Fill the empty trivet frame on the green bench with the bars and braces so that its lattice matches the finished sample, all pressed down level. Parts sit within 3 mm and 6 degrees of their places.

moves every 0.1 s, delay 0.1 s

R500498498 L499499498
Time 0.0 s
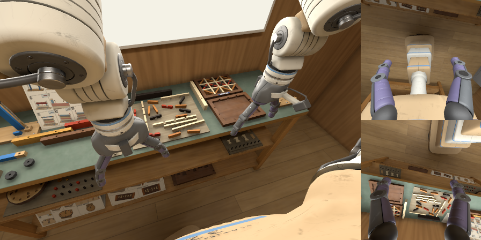C548 R554589327500600500412500453126t500426646i500574647e600497307 L474586290500600500588500547126t500575646i500426647e431505260 E472547

R499496498e497493499 L500496498
R499490498e493482496 L500491498e501495502
R499486499e492475495 L499486498e501491502
R499487498e493479496 L499487498e501492502
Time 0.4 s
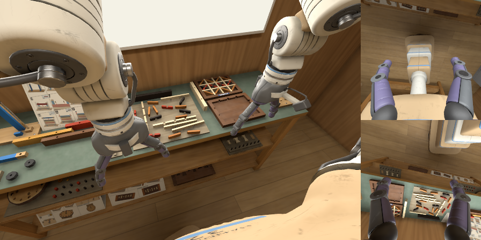C548 R553589327500600500412500453126t500426646i500574647e598494305 L474585290500600500588500547126t500575646i500426647e430506261 E472547

R500492498e495487497 Le501497502
L500498498
hold
hold
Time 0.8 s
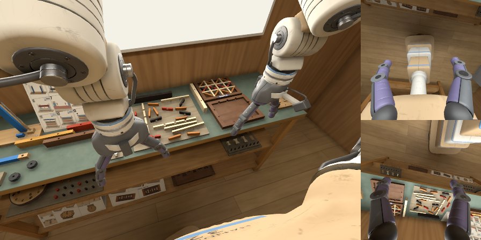C548 R554589327500600500412500453126t500426646i500574647e597492304 L474586291500600500588500547126t500575646i500426647e430506261 E472547

hold
hold
B501499495
B504498486
B507497477
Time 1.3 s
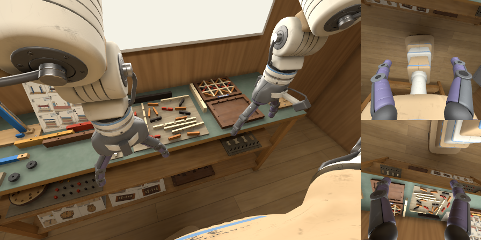C548 R554589327500600500412500453126t500426646i500574647e598492304 L474586291500600500588500547126t500575646i500426647e431506262 E472547

B510496468
B512494458
B515493449
B517492442
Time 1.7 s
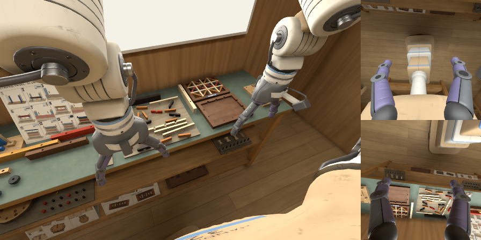C548 R554589327500600500412500453126t500426646i500574647e599492303 L474586291500600500588500547126t500575646i500426647e432506264 E472547

B519490435
B520489429
B521488425
B522488421
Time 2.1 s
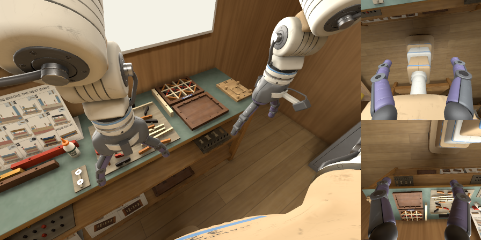C548 R554589327500600500412500453126t500426646i500574647e600492303 L474586291500600500588500547126t500575646i500426647e432506265 E472547

B523488420
R499498498 B524488418
B523488419
B522488420
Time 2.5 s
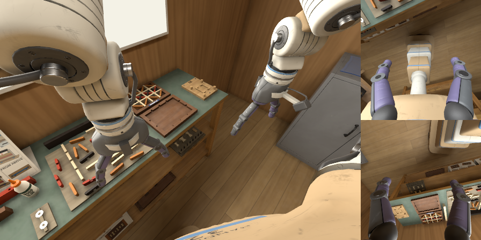C548 R554589327500600500412500453126t500426646i500574647e600492302 L474586290500600500588500547126t500575646i500426647e432506264 E472547

B522488423
B521489427
B519490434
B518490438
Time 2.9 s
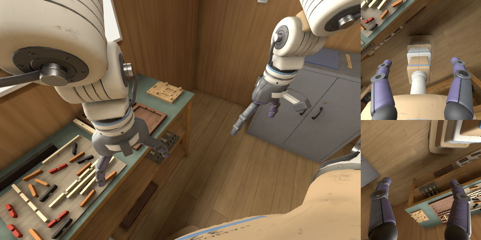C548 R554589327500600500412500453126t500426646i500574647e599492302 L474586290499600500588500547126t500575646i500426647e431506264 E472547

B515492447
B513494454
B511495463
B509496471
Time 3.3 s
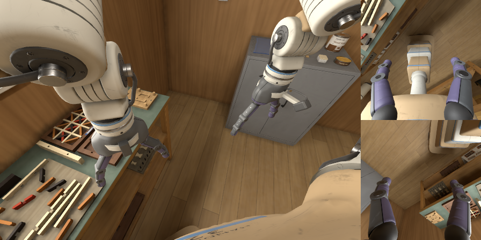C548 R554589327500600500412500453126t500426646i500574647e598492303 L474586290499600500588500547126t500575646i500426647e430506262 E472547

B506497480
B502499491
B502500494
B507501487
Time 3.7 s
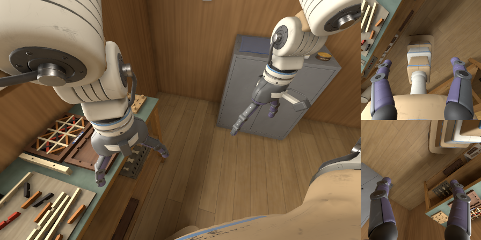C548 R554589327500600500412500453126t500426646i500574647e597492303 L474586290499600500588500547126t500575646i500426647e430506261 E472547

B513501475
B518502462
B523502452
B528502443
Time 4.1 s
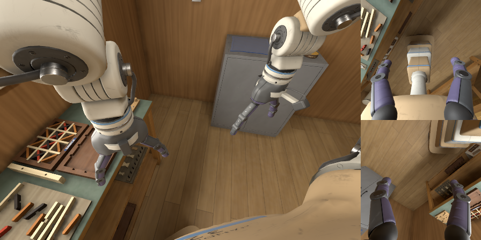C548 R553589327500600500412500453126t500426646i500574647e598492304 L474586291500600500588500547126t500575646i500426647e430506264 E472547

B533503434
B536503428
B537502425
B538502422
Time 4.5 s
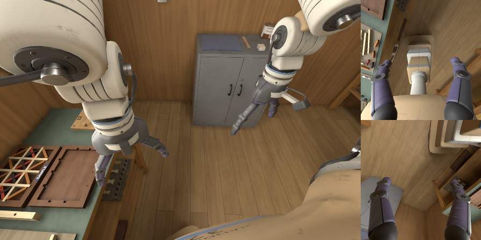C548 R554589327500600500412500453126t500426646i500574647e598492303 L474586291500600500588500547126t500575646i500426647e431506265 E472547

B537503424
B537503425
B535502429
B531502438
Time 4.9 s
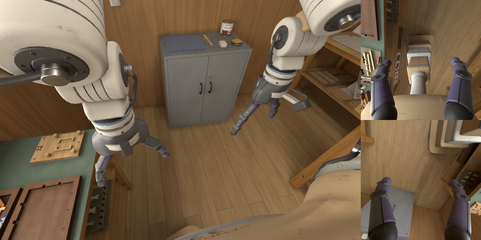C548 R554589327500600500412500453126t500426646i500574647e598492303 L474586290500600500588500547126t500575646i500426647e431506264 E472547

B528502443
B523502453
B517502465
B512501477
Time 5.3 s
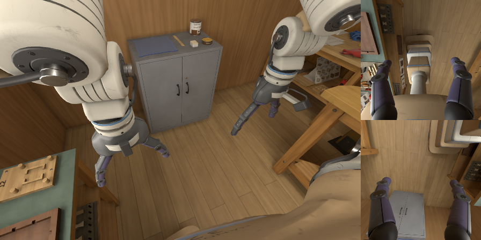C548 R554589327500600500412500453126t500426646i500574647e598492303 L475586290500600500588500547126t500575646i500426647e431506262 E472547

B505500489
hold
hold
hold
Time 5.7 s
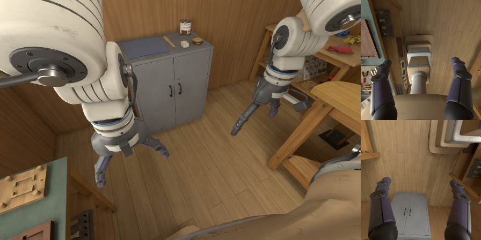C548 R554589327500600500412500453126t500426646i500574647e597492304 L474585290499600500588500547126t500575646i500426647e430506261 E472547

hold
hold
hold
hold
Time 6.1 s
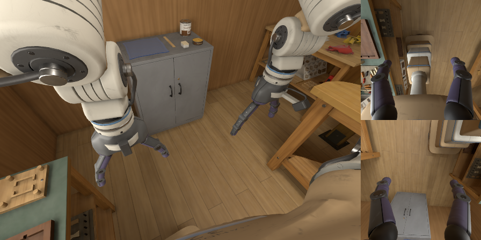C548 R554589327500600500412500453126t500426646i500574647e597492304 L474586291500600500588500547126t500575646i500426647e430506261 E472547

hold
E512500
E538501
E571502
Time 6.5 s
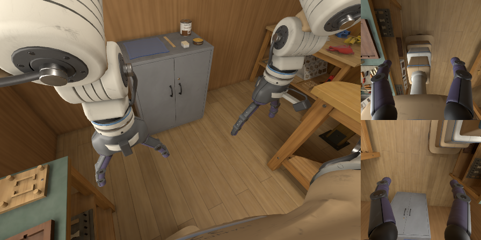C548 R556589326500600500411500455126t500426646i500574647e599492302 L476586291500600500590500544126t500575646i500426647e431506263 E474547

E603503
E628503
E640503
E638503
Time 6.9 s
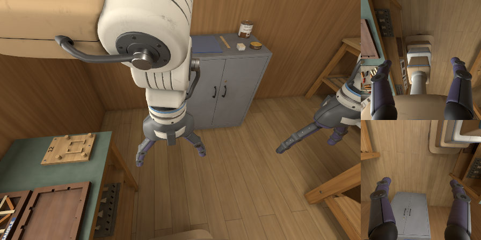C549 R592589293500600500400500497126t500426646i500574647e621492253 L505585296500600500600500502126t500575646i500426647e452506289 E499548

E621503
E594503
E558502
hold
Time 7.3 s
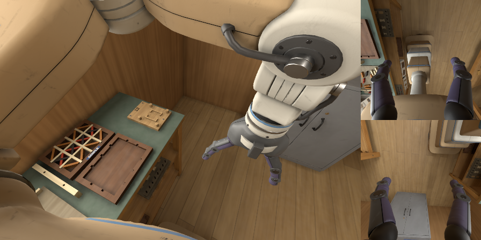C549 R612588241500600500411500546126t500426646i500574647e618491192 L537585285500600500589500454126t500575646i500426647e488506305 E528549

hold
hold
hold
L498499500
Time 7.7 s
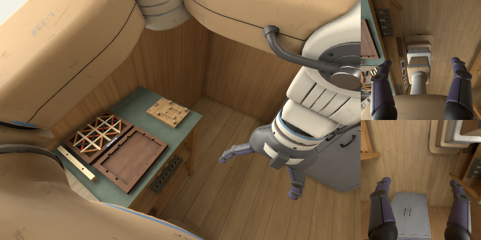C549 R612588234500600500414500552126t500426646i500574647e615491185 L540585283500600501585500448126t500575646i500426647e492506306 E531549

hold
Lt500496500i500505500
L493501498500499500500t500488500i500512500e497498502
L486504497500497500500t500488500i500512500e493495505
L474508495500494500500t500490500i500511500e488494510
L464512493500492500500t500493500i500511500e484493513
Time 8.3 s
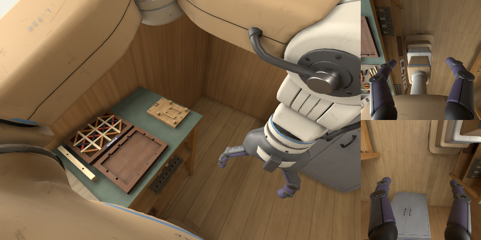C549 R612588234500600500414500552126t500426646i500574647e615491185 L535587282500600501588500452105t500561646i500440647e489504308 E531549

L456516491500490500500t500495500i500511500e482495515
L452518490500489500500t500495500i500511500e485503517
L450519489499489500500t500494500i500511500e488509517
L450519489499489501500t500493500i500511500
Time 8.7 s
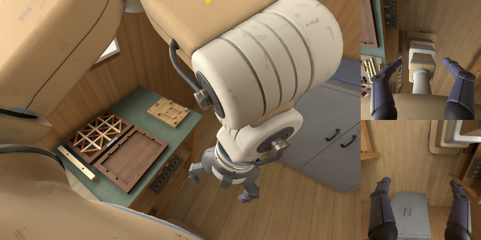C549 R612588234500600500414500552126t500426646i500574647e615491184 L516595278501600501594499466084t500554646i500453647e483504315 E531549

L453517490500490501500t500492500i500511500
L471509494500494501500t500492500i500512500
L488503497t500492500i500512500
Lt500492500i500512500
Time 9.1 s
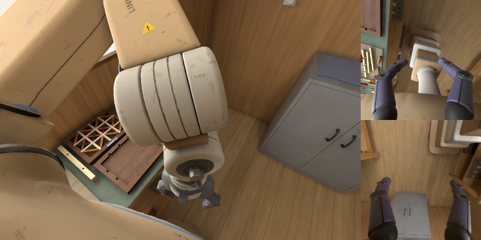C549 R613588234500600500414500552126t500426646i500574647e615492184 L503600275500600501597500476060t500544646i500467647e482507318 E531549

Lt500491500i500513500
Lt500488500i500512500
Lt500488500i500506500
Lt500487499i500505499
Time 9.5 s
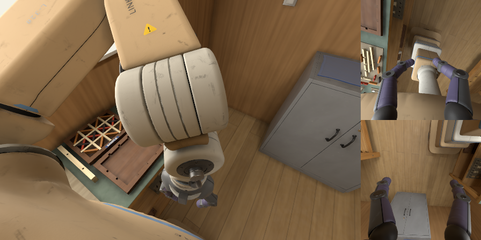C549 R612588234500600500414500552126t500426646i500574647e615491184 L503600275500600500597500475033t500530647i500480647e481507318 E531549

L498498500t500490499i500502499
L497498499t500493498i500513496
Lt500497500i500501500
Lt500494498i500508497
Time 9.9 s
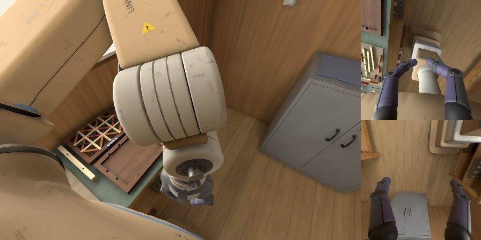C549 R612588234500600500414500552126t500426646i500574647e615491184 L502600275500600500597500475016t500520645i500488645e481507318 E531549

Lt500485494i500519491
Lt500500501i500499500
L499501502500499500500t500504503i500489504
L498505506500498500500
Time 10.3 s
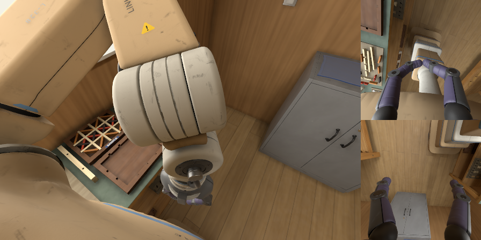C549 R612588234500600500414500552126t500426646i500574647e615491184 L503600275500600500597500476009t500516645i500490644e481507318 E531549

L497513513500496500500
L496522521500495499500
L493529527500494499500
L490534531500492500500
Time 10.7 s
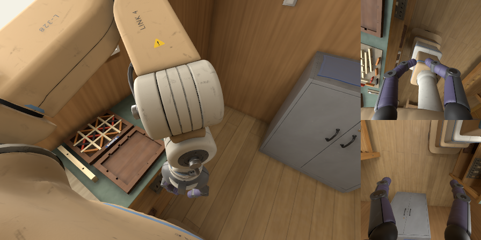C549 R612588234500600500414500552126t500426646i500574647e615491185 L501610284500600500599500483018t500517646i500483646e478515325 E531549

L486535531501491500500
L481536531501491499500
L477535529501492499500
L472533526500492500500
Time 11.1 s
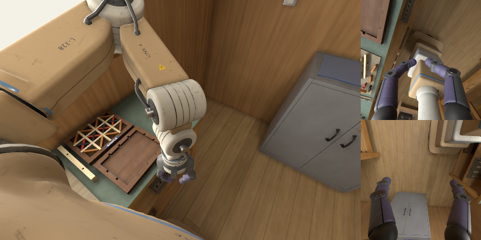C549 R612588233500600500414500552126t500426646i500574647e615492184 L494626297500600500600500496018t500517646i500483646e467530334 E531549

L468532523500491500500e463525514
L464530520501492499500
L460528516501492499500
L458525512501491500500
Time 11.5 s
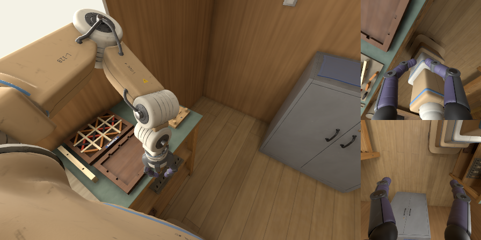C549 R613589233500600500414500552126t500426646i500574647e616492184 L479640306500600500600500509018t500517646i500483646e448541339 E531549

L455523508500491500500e443525499
L453521504500491500500e435527494
L451518501501492500500e434522487
L450516497501492500500e437514481
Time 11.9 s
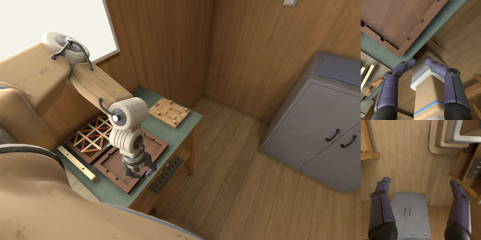C549 R613588233500600500414500552126t500426646i500574647e616492184 L460649308500600500598500522018t500517646i500483646e423551336 E531549

L450514494500491500500e435509473
L451511491500491500500e438503468
L449508488501491500500
L451503485501492499500
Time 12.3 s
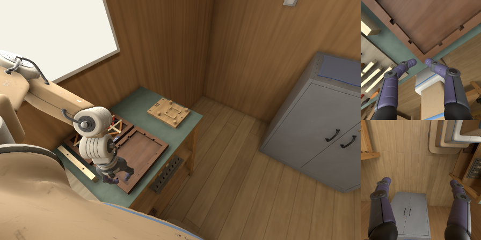C549 R613588233500600500414500552126t500426646i500574647e616492184 L438655305500600500594500534018t500517646i500483646e396553322 E531549

L451500482500492499500
L453499481500492500500
L453499479500491500500
Re500500501 L454499477500491500500e477473464
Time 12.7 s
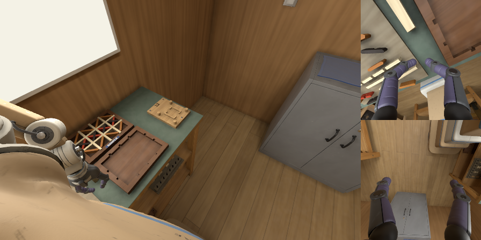C549 R613588234500600500414500552126t500426646i500574647e616492185 L418655297500600499589500546018t500517646i500483646e379544303 E531549

L454499474501492500500e486474473
L456498473501492500500e494477485
L456498472500491499500e499482494
L458499471500491499500e502489503
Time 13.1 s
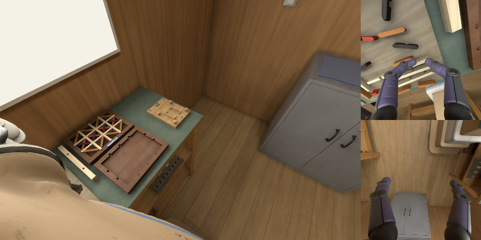C549 R613588234500600500414500552126t500426646i500574647e616492185 L398655286500600499582500557018t500517646i500483646e375533296 E531549

L459499469501492500500e504500509
L460499466501492500500e504512510
L460499465501491500500e504519509
L462499465501491500500e502527506
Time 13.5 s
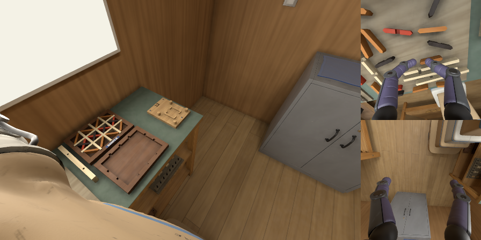C549 R613588234500600500414500552126t500426646i500574647e616492185 L381655272500600500574500567018t500517646i500483646e376537300 E531549

Re500499501 L463501463500491500500e501536500
L465505463500492500500e499541490
L467508462501491500500e496540479
L471509464501492501500e495533472
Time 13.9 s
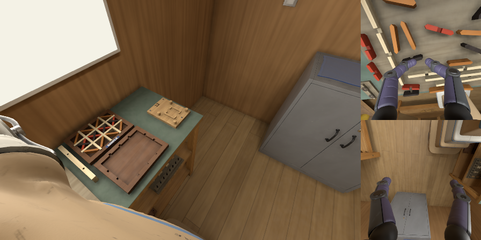C549 R613588234500600500414500552126t500426646i500574647e616492185 L365657256501600500565500576018t500517646i500483646e376553296 E531549

L475509466500493501500
L481507474500494501500
L486504481500496501500
L492502488501498501500
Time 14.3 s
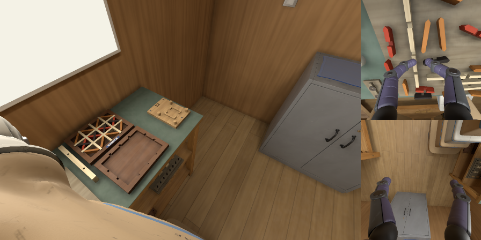C549 R613588234500600500414500552126t500426646i500574647e617492185 L357661245501600500558500581018t500517646i500483646e375563285 E531549

L496500494
L499499497500499501500
L500499499
hold
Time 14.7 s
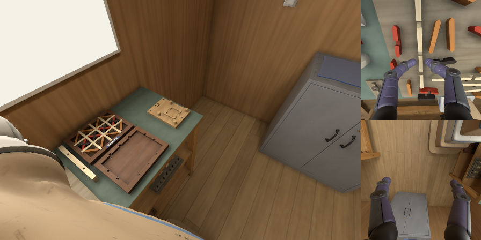C549 R613588234500600500414500552126t500426646i500574647e617492185 L356662243500600500557500582018t500517646i500483646e375564283 E531549

hold
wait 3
L502499500
hold
hold
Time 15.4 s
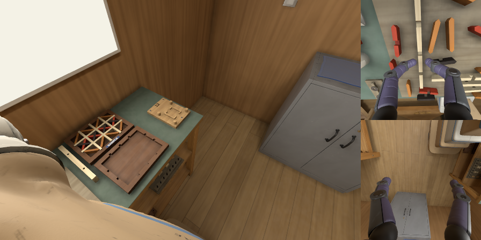C549 R613588234500600500414500552126t500426646i500574647e617492185 L356662243500600500557500582018t500517646i500483646e375564284 E531549

hold
L501502498
L502506497
L502508498
L501509499t500495500i500504500
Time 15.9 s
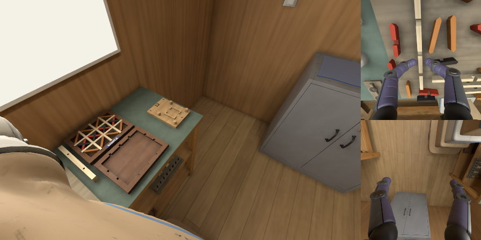C549 R613588234500600500414500552126t500426646i500574647e617492185 L356664243500600500557500582018t500517646i500483646e375565283 E531549

L500507499
L500504499t500495500i500504500
Lt500495500i500504500
Lt500495500i500504500
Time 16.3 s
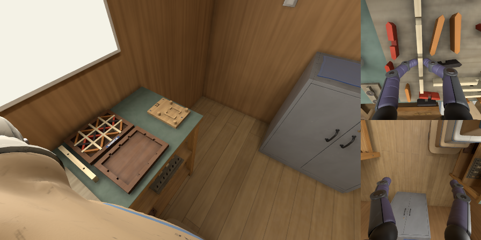C549 R613588234500600500414500552126t500426646i500574647e617492185 L356667242500600500557500582008t500511646i500487647e376567282 E531549

Lt500495498i500507497
Lt500485492i500524488
L500496500t500475484i500538475
L500492500t500472482i500541471
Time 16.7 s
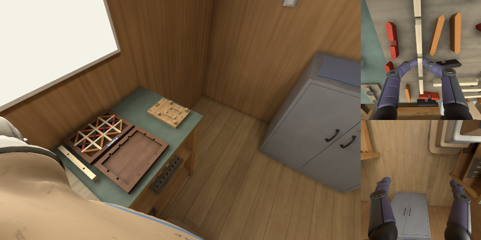C549 R613588234500600500414500552126t500426646i500574647e617492185 L356666243500600500557500582004t500509645i500489646e376566282 E531549

L501486500t500472482i500541471
L503483503500499500500
L507484508500496500500t500473483
L513488515500493500500
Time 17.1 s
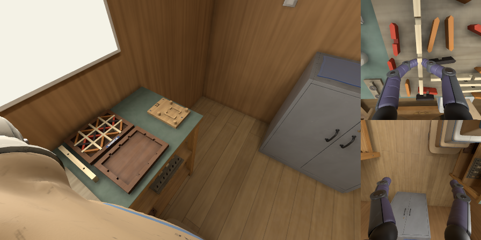C549 R613588234500600500414500552126t500426646i500574647e617492185 L358660244500600500555500584003t500508645i500489646e375562286 E531549

L520493524500489500500
L525496532500486500500
L530497538500484500500
L532497540499483500500
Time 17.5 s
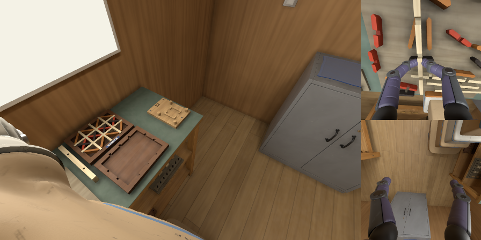C549 R613588234500600500414500552126t500426646i500574647e617492185 L368659257499600500537500593003t500508645i500489646e376552296 E531549

L534498541499482499500
L534498541500482499500
L533499541500482500500
L533499541499482500500
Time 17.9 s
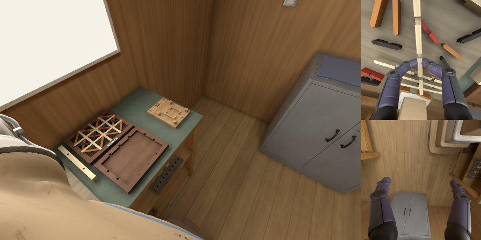C549 R613588234500600500414500552126t500426646i500574647e616492185 L382658275500600499511501599003t500508645i500489646e378539302 E531549

L533499541499482500500
L532498539499482500500
L533496540499482500500
L533494540499482500500
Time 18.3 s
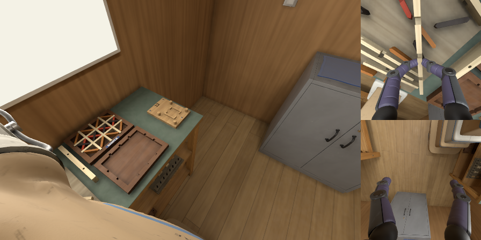C549 R613588234500600500414500552126t500426646i500574647e616492185 L397658294500600498484502599003t500508645i500489646e379534304 E531549

L532495540499482500500
L532496540499482500500
L533497540499482500500
L533497540499481501500
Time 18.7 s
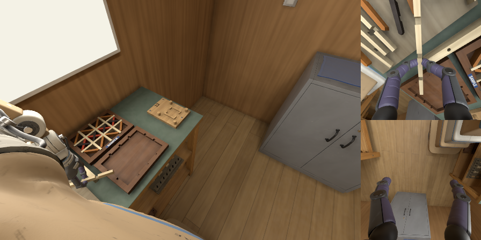C549 R613588234500600500414500552126t500426646i500574647e616492185 L411656312501600498459503591003t500508645i500489646e380539306 E531549

L532497539500482501500
L532496540500482500500
L532495540499482500500
L532495539499482500500
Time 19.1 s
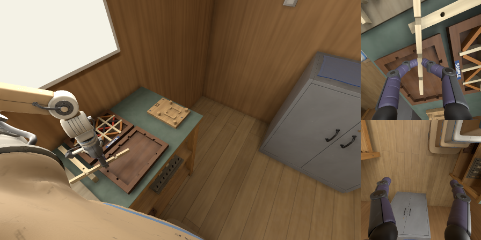C549 R613588234500600500414500552126t500426646i500574647e616492185 L425655330502600497436504576003t500508645i500489646e385553311 E531549

L531498537500483501500
L529502534500485501500e530526520
L523504527500488500500
L517505520500491500500
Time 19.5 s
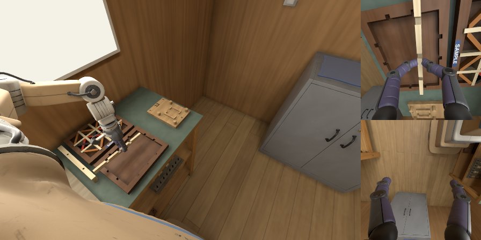C549 R613588233500600500414500552126t500426646i500574647e616492184 L436656345503600496420504560003t500508645i500489646e396563319 E531549

L511507513501493500500
L506509507
L502509503501499500500
L500508500
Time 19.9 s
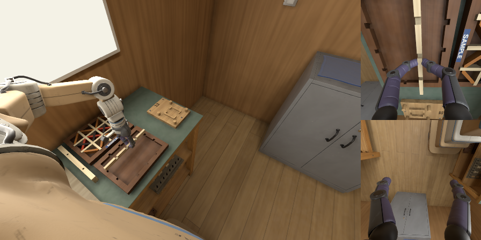C549 R613588233500600500414500552126t500426646i500574647e616492184 L440660349503600497416504555003t500508645i500489646e401567321 E531549

L500505499
hold
Li500542470
L499499498
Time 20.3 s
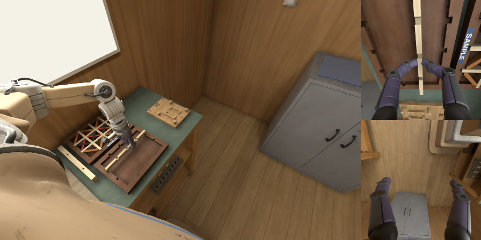C549 R613588233500600500414500552126t500426646i500574647e616492184 L440661349503600497416504555003t500508645i500489646e402568320 E531549

hold
hold
hold
hold
hold
hold
L500498498
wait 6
L500500499499500500500
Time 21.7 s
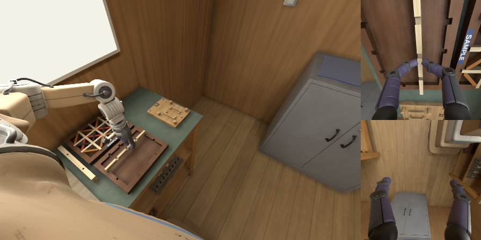C549 R613588233500600500414500552126t500426646i500574647e616492184 L440662349503600497416504555003t500508645i500489646e401568320 E531549

L500501500
L500501500
L500501499
L499502498
